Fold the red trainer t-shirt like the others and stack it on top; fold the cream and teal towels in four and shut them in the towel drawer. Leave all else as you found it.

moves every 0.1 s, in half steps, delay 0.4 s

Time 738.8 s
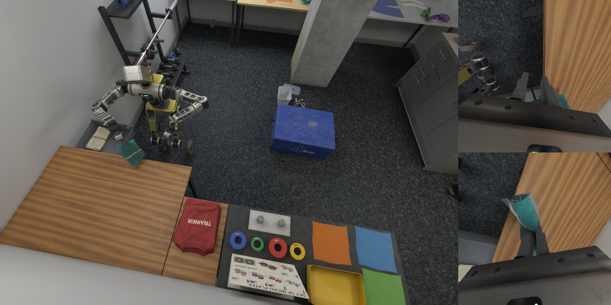C561 R319818440517594471545466418008e263792502 L391840461480595477457470415026e456789519

B501500467
R497498501 L497498501 B500500455
B499500445
R497500501500502500500 L497500501 B499500437
B499500431
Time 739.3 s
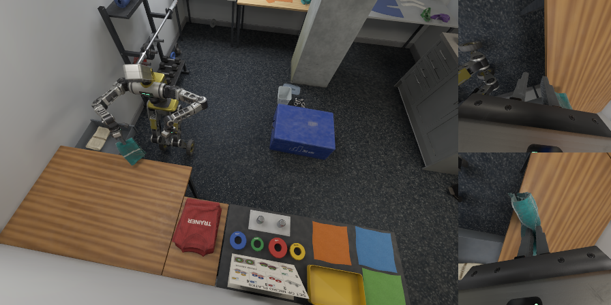C561 R312819444515594470541466415008e261792511 L385840461479595478453470417026e455789519

B500500426
L498500499 B500500424
B500500425
R499498502 B500500428
L502500501 B500500432
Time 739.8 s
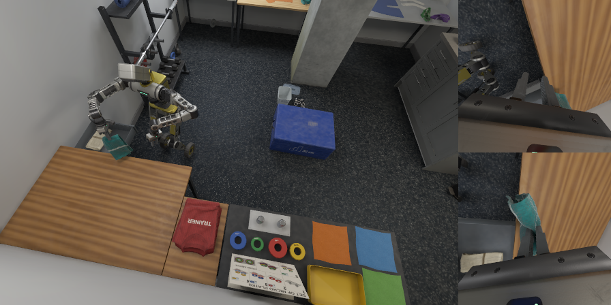C561 R277819456507594467518466408008e244792535 L352840454474595484433470432026e433789491

B500500439
R501500498 B500500448
B500500459
L503500499 B500500470
R503500499 B500500483
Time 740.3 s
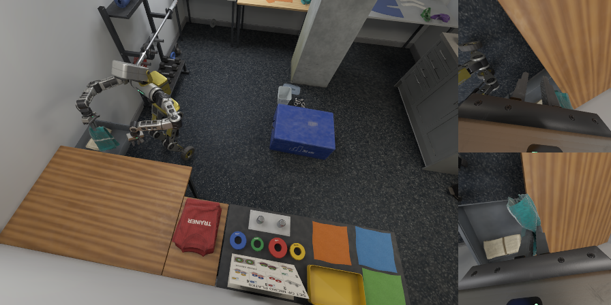C561 R246818478498594466493466406008e235792563 L318840456471595491417470452026e406789470

R504500498 L503500499
hold
hold
hold
hold
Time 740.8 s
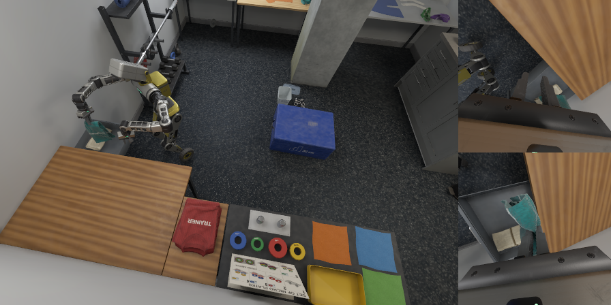C561 R236819487495594467484466407008e234792573 L306840459470595494413470460026e395789464

R500498500
hold
hold
hold
hold
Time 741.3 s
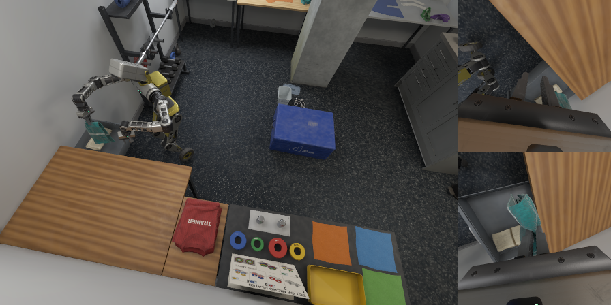C561 R237819487495594467484466407008e234792572 L307840459470595494413470460026e395789464

hold
hold
hold
hold
hold
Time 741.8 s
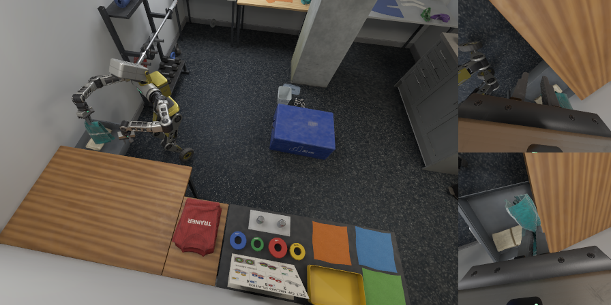C561 R237818487495594467484466407008e234792572 L307840459470595494413470460026e395789464

hold
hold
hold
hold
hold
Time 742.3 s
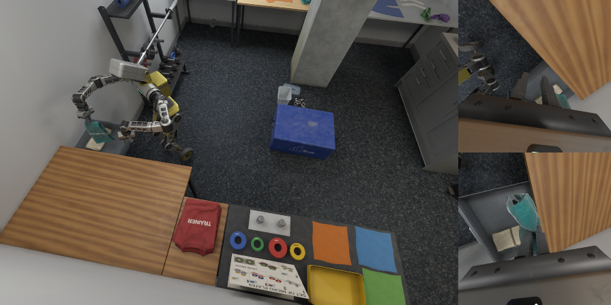C561 R237818487495594467484466407008e234792572 L307840459470595494413470460026e395789464

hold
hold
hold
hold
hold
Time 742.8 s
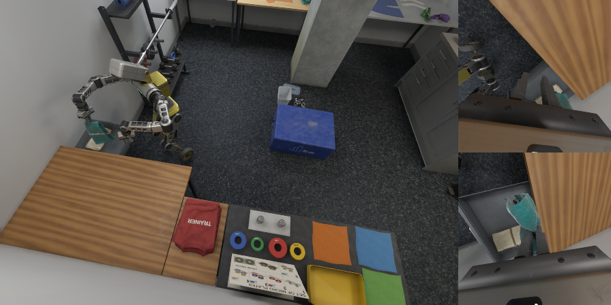C561 R237818487495594467484466407008e234792572 L307840459470595494413470460026e395789464

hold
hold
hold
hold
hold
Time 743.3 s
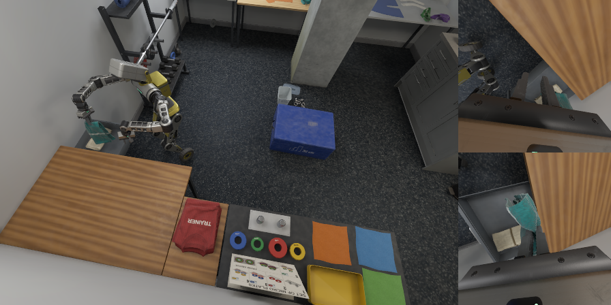C561 R237818487495594467484466407008e234792572 L307840459470595494413470460026e395789464

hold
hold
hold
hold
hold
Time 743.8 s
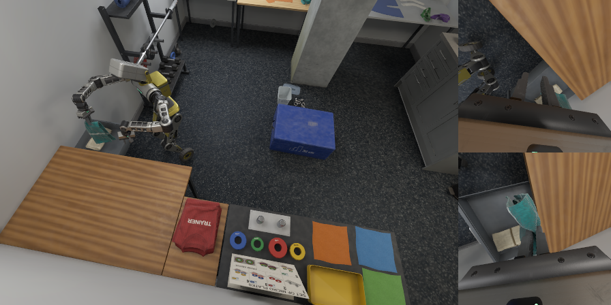C561 R237818487495594467484466407008e234792572 L307840459470595494413470460026e395789464

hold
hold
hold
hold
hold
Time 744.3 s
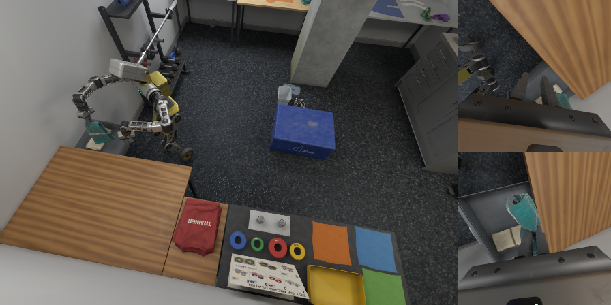C561 R237818487495594467484466407008e234792572 L307840459470595494413470460026e395789464

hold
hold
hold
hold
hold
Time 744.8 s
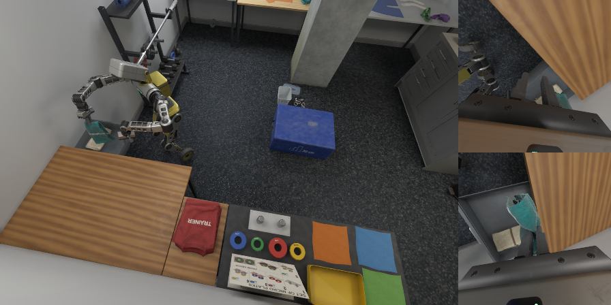C561 R237818487495594467484466407008e234792572 L307840459470595494413470460026e395789464

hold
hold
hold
R497516498497506498500
R494532494492510497500
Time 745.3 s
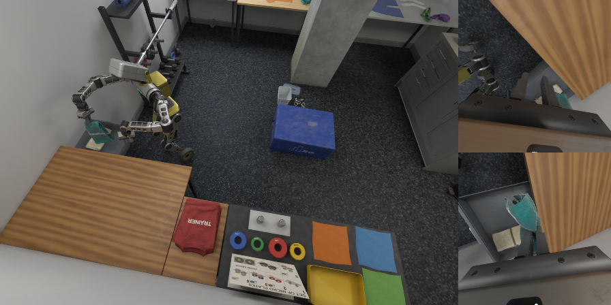C561 R237818487495594467484466407008e234792572 L307840459470595494413470460026e395789464

R491540492492512497500
R491538492492512497500
R493536493492512497500
R493536493491512496500
R491538492491512496500
R494538491492512497500
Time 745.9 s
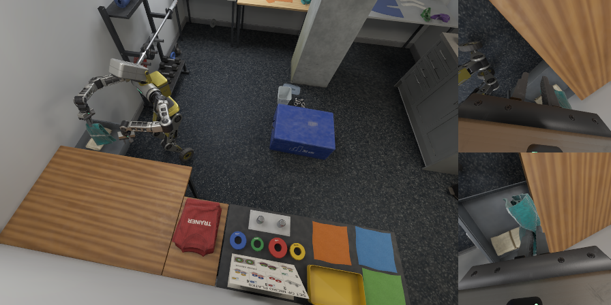C561 R236825485494593463478462410008e232798574 L307840459470595494413470460026e395789464

R495538489492510497500
R497540486489508498500
R497542486489508498500
R497542486489508498500
R497540483489508498500
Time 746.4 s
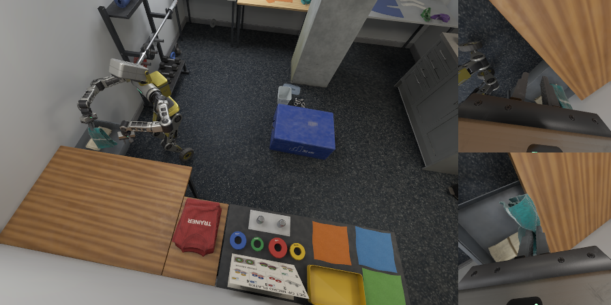C561 R234835483492590457468457416007e231805576 L307840459470595494413470460026e395789464

R498540484489508498500
R498536484489504498500
R497532486490502501500e501516503
R496530488492502502500
R498530492494500501500
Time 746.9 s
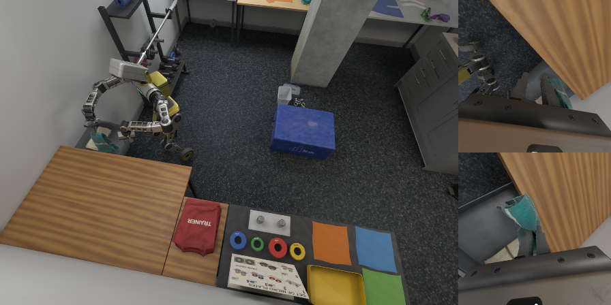C561 R233846479491586450462451422007e231811577 L307840459470595494413470460026e395789464

R503526509
R506520531499498502500
R505516542501496503500
R505516542502496501500
R507516536503496502500
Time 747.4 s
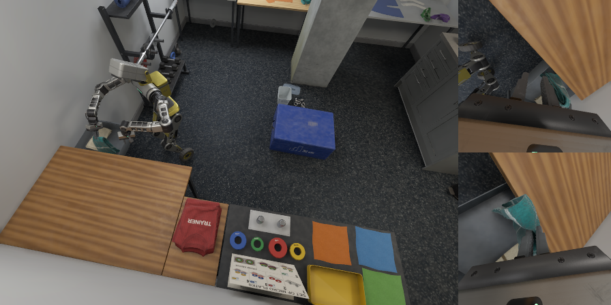C561 R233856476491582444461445426007e231817579 L307840459470595494413470460026e395789464

R506514531503496502500
R504514529503496502500
R506516531506496502500
R506514531506496502500
R506514531506496502500
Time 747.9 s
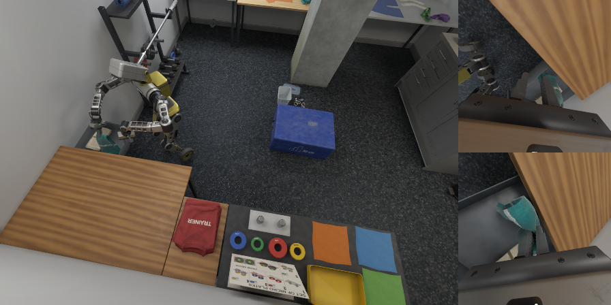C561 R234860486491583445464446424007e228820587 L307840459470595494413470460026e395789464

R505518532506496502500
R507524533506494502500
R507526533506494502500
R505526535508494503500
R505524535508492503500
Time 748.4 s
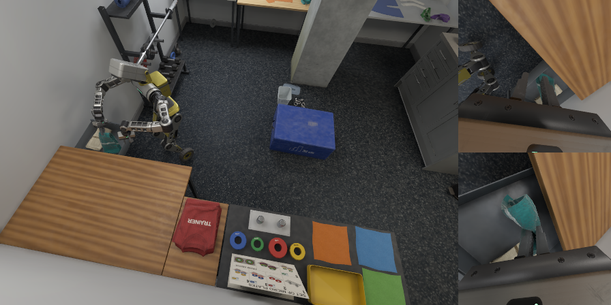C561 R236864495491586449468450420007e226821594 L307840459470595494413470460026e395789464

R506522531508494503500
R504514519504496501500
hold
hold
hold
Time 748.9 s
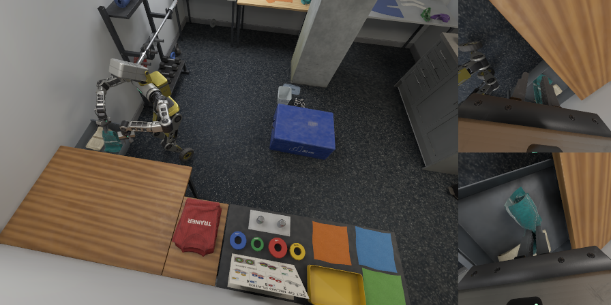C561 R237871504492588454474454415007e225823599 L307840459470595494413470460026e395789464

hold
hold
hold
hold
hold
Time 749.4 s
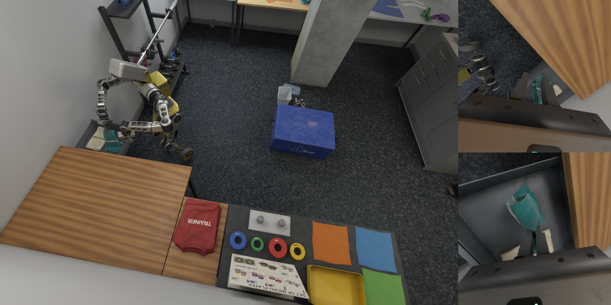C561 R238872505493589455474455415007e224823600 L307840459470595494413470460026e395789464

hold
R499502502
R502510508504498501500
R502518518509498501500
R502522523509496501500
R502522523507496500500
R503522521508496498500
R503522521510498499500
R502522523509498501500
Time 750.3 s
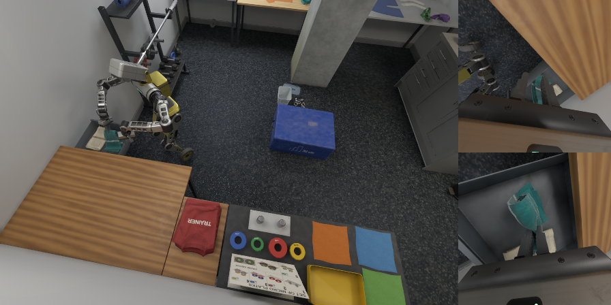C561 R238876509493591459476458412007e224824601 L307840459470595494413470460026e395789464

R503522524509496501500
R503522524510496499500
R503522521508498498500e498498506
R502522518508498498500
R503522517507496500500
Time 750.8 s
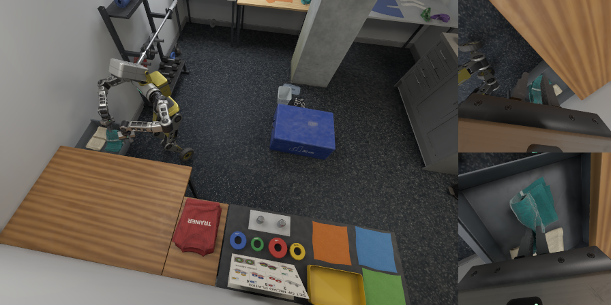C561 R238881514493593464478464410007e224825603 L307840459470595494413470460026e395789464

R503524517509496501500
R503524517510496499500
R503524517508498498500
R502526518508498498500
R502526518507496500500
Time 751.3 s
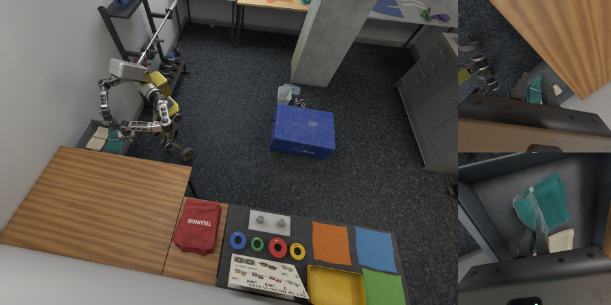C561 R239888520495596472480471406007e224826605 L307840459470595494413470460026e395789464

R503524517507496500500
R503524517510498499500
R503524517510498499500
R503524517508496498500
R502524516508496498500
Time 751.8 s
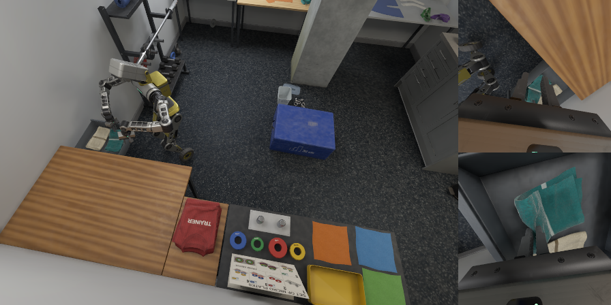C561 R240895524496597478482477404007e225828605 L307840459470595494413470460026e395789464

R503524514508496498500
R504524512509496501500
R503522514509498501500
R503522514508498498500
R502522511508496498500
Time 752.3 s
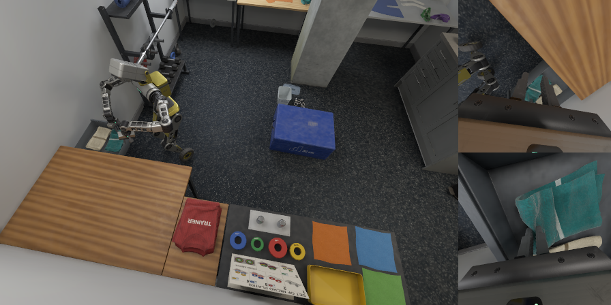C561 R241901528498599485485485402007e226830605 L307840459470595494413470460026e395789464

R502520508508496498500
R500518507508498498500
R500516507507498500500
R499510504504498501500
hold
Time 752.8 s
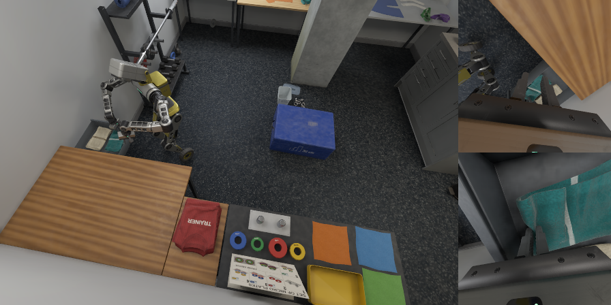C561 R241907531498600491487491401007e227831604 L307840459470595494413470460026e395789464

hold
R503500499501500498510
R503500499504500498517
R502500497
R499500494
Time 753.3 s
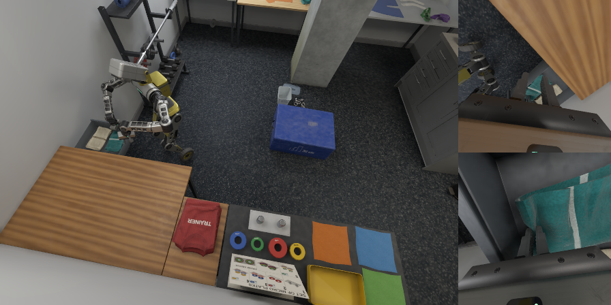C561 R241910532499600495488495401007e228833602 L307840459470595494413470460026e395789464

hold
R500496500
R502486501
R499474502
R499470502
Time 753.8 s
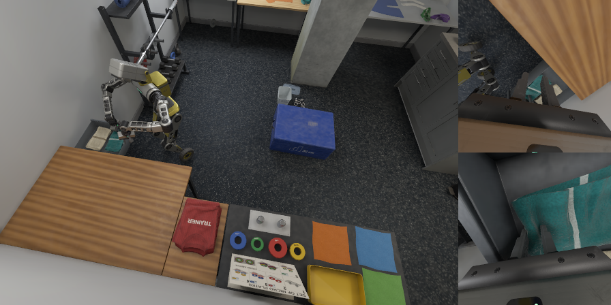C561 R241910532500600497488497401024e228833601 L307840459470595494413470460026e395789464

R500470500
R500472500
R500472500
R500472500e492480502
R500470500497500501500
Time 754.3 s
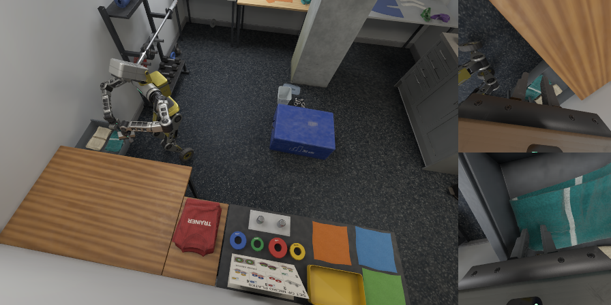C561 R242904532500600497488497401024e227831602 L307840459470595494413470460026e395789464

R500470500
R500470500497500501500
R500470500497500501500
R500470500497500501503
R499470502496500499500
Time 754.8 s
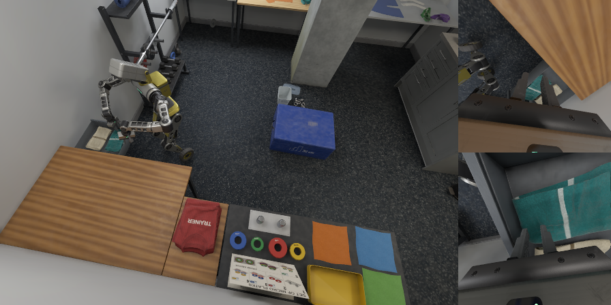C561 R242896532499600495488495401024e225826603 L307840459470595494413470460026e395789464

R501472503494500501500
R502474504494500501500
R502474504494500501500
R499472504494500501500
R499472504494500501500
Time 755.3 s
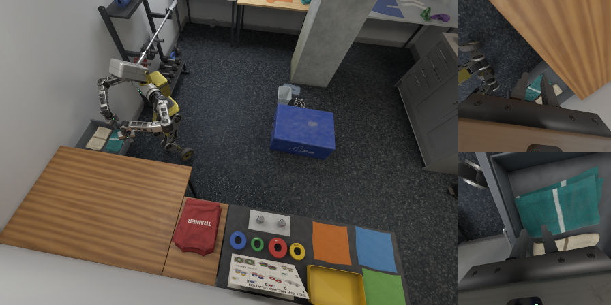C561 R241888532499600492488492401027e224823605 L307840459470595494413470460026e395789464

R501472503496500499503
R501474503496500499500
R501474503494500501500
R501474503494500501500
R499484502
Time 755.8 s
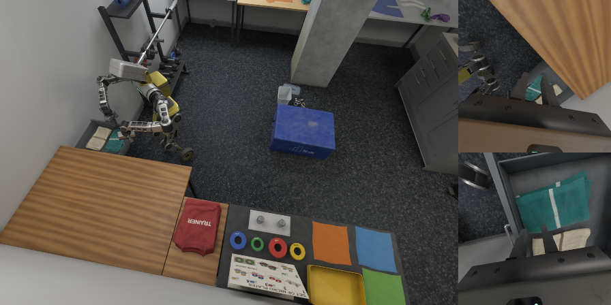C561 R242881533498599487488486402027e222821609 L307840459470595494413470460026e395789464

hold
R500500500
hold
R499500504497500501500
R493502522489502502500
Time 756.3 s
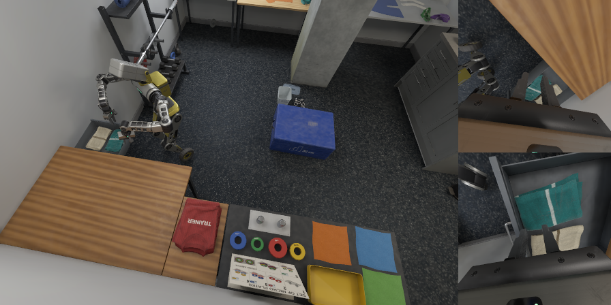C561 R242875534497598483488483402030e222818612 L307840459470595494413470460026e395789464

R482502541479502503500
R478500550473502504500
R478502550472502505500
R478504550473504504500
R478506550472504503500
R478512550471502504500
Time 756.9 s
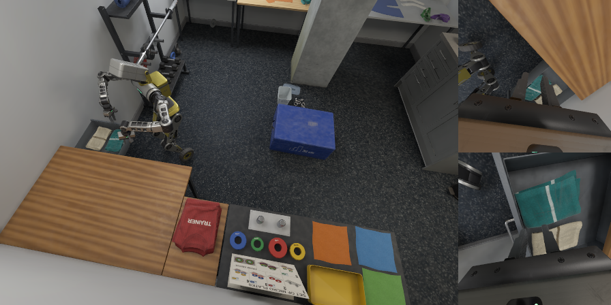C561 R239875541495595470488470406030e223818627 L307840459470595494413470460026e395789464

R476518549471502504500
R475522548469502503500
R475522548469500503500
R476522549471500504500
R477520545471502504500
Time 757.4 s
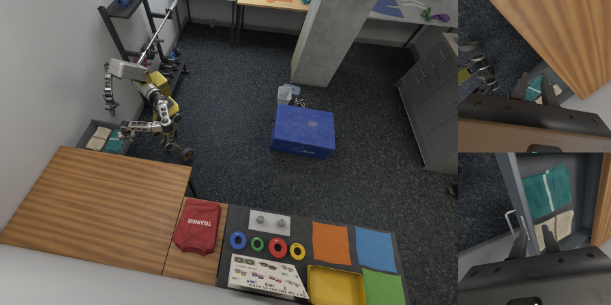C561 R233877554491585448487447416030e230815649 L307840459470595494413470460026e395789464

R487514530482500502500
hold
hold
hold
hold
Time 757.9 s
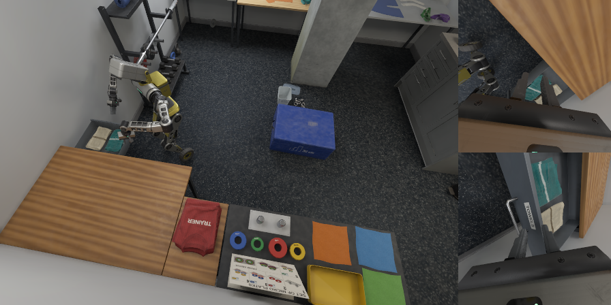C561 R227883567487568428488427433030e240807666 L307840459470595494413470460026e395789464

hold
R501498498
hold
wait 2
R500504500 L500504500
R500516500e500516500 L500516500e500516500
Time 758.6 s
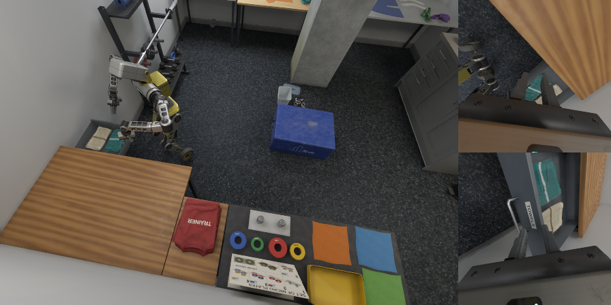C561 R227883567488567427489426434030e241806666 L307840459470595494413470460026e395789464

R500532500e500532500 L500532500e500534500
R500546500e498542499 L500544500e500542500
R500550500e498544496 L500550500e500542500
R500544500e498542499 L500546500e500540500
R500540500e500540500 L500540500e500540500
R500538500e500540500 L500538500e500540500
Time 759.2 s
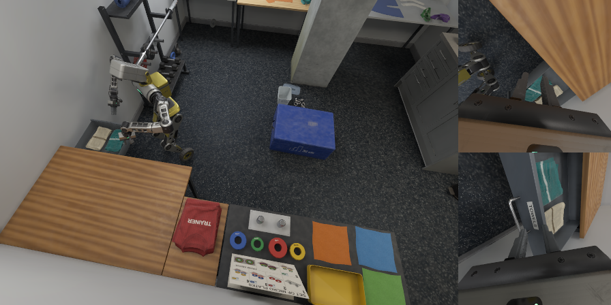C561 R227888567487567427489426434030e241812666 L307845459470595494413470460026e395795464

R500540500e500540500 L500540500e500540500
R500540500e500540500 L500538500e500540500
R500532500e502536504 L500530500e500538500
R500516500e504524505 L500518500e500526500
L500504500
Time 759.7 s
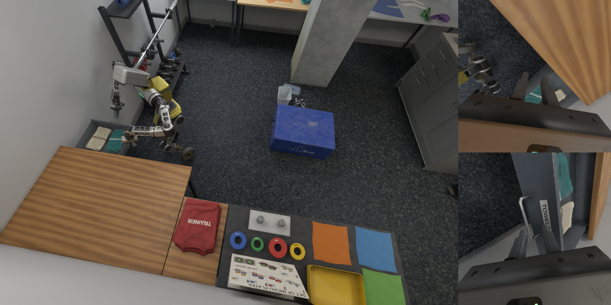C561 R227899567487567427489426434030e240821666 L306856459470595494413470460026e395804464

hold
hold
hold
R498510492
R497518483
